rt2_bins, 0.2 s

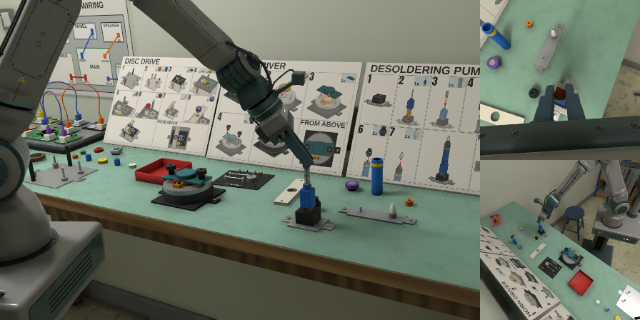R 310 -521 145, 6 -55 -83, -100 -10 0, 15. Base. Camera -769 -611 518, 93 19 -32, 18 -98 -8

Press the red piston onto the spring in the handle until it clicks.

0 128 127 124 128 128 128 255 128 128 128
